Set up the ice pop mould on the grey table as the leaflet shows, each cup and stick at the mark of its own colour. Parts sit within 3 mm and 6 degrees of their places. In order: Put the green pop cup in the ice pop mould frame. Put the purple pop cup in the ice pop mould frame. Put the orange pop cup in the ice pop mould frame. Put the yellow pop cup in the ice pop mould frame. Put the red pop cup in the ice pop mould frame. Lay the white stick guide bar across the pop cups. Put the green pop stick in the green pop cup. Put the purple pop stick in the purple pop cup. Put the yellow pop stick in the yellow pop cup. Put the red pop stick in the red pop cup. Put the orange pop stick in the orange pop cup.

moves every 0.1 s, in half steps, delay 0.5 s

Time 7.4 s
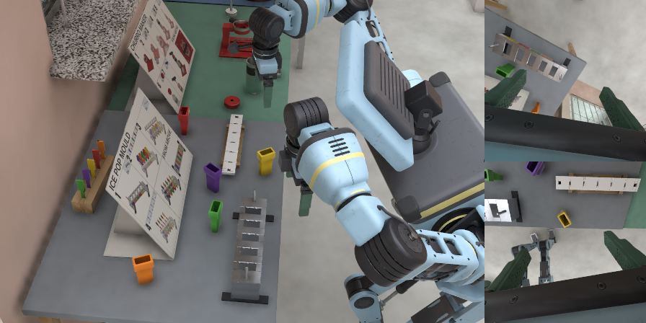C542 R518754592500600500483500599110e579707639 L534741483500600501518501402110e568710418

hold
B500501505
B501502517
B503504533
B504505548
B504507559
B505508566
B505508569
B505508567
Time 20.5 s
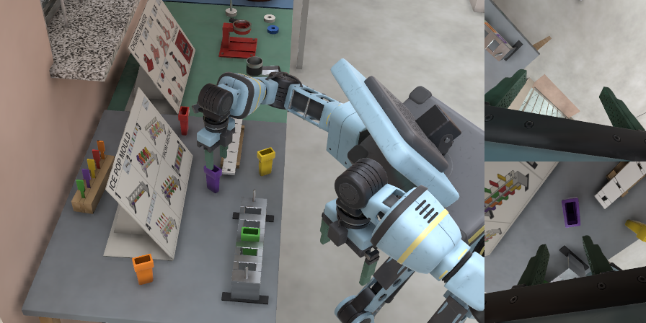C542 R486795566500600499561501579051e534770618 L555741437500600501555501417110e612710391

hold
hold
R498512502500500500492e502494502
R498526502500502500500e507496506
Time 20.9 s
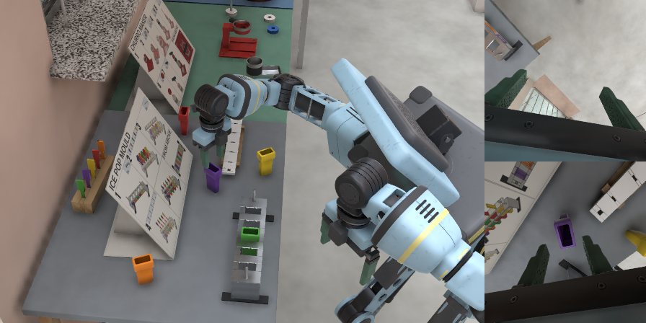C542 R484800572500600499566500575051e538772620 L555741437500600501555501417110e612710391

R500536502e507504504
R500538502
R500534502
R498524500
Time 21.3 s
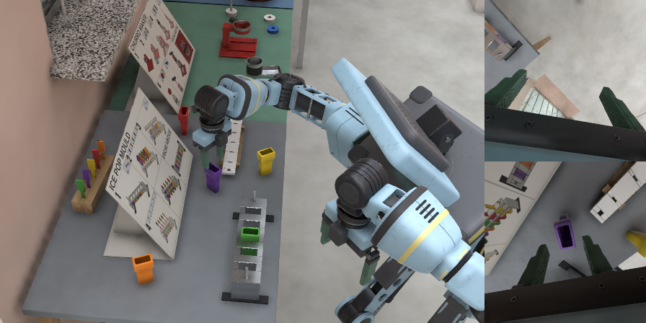C542 R484801572500600500566500575048e538772621 L555741437500600501555500417110e612710391

R500514500
hold
hold
R500500500500500500477
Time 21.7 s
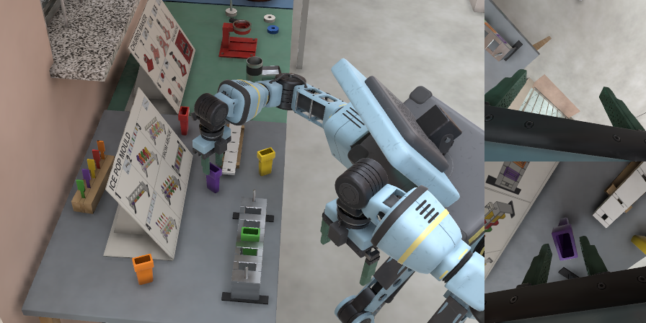C542 R483809572500600500566500575043e540773622 L555741437500600501555500417110e612710391

hold
hold
hold
hold
hold
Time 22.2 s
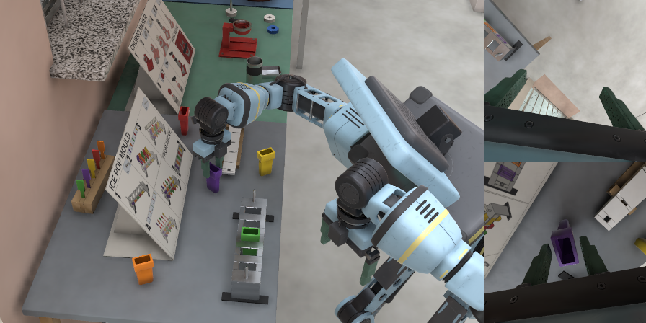C542 R483811573500600500566500575043e540774622 L555741437500600501555501417110e612710391

R500478498500500500490
R499456494
R497440477500496500500
R495438454500490500500
R493450425500486500500
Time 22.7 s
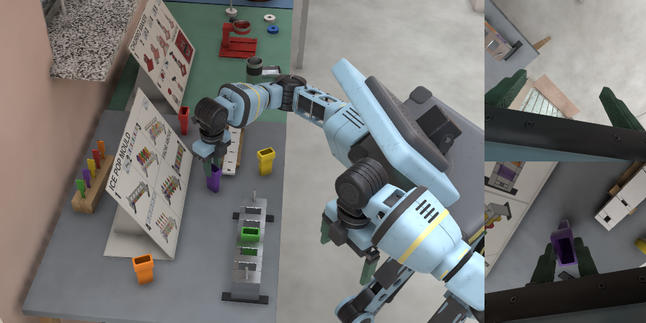C542 R483812573500600500566500575028e540774622 L555741437500600501555500417110e612710391

R492468404500482500500
R490476394500480500500e453354441
R491478390498478502500e453382423
R495480387498478502500e457406415
